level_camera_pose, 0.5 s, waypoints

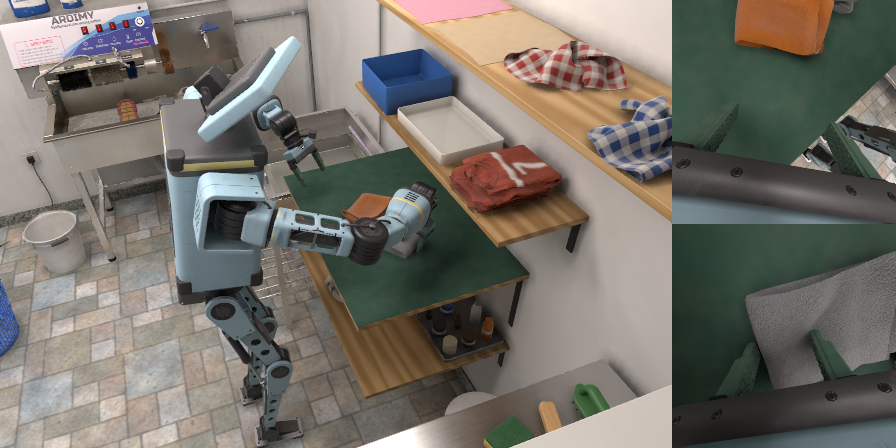R 177 1187 1330, -13 99 10, -78 -17 61, 59. L -136 1096 1602, 45 85 -29, -54 0 -84, 101. Base. Camera 2092, -3 64 77, 100 5 0
R544797583487599510422483561059 L466774651545585471446500416101 B500500500

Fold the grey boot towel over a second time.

R543797584483598513423479560047
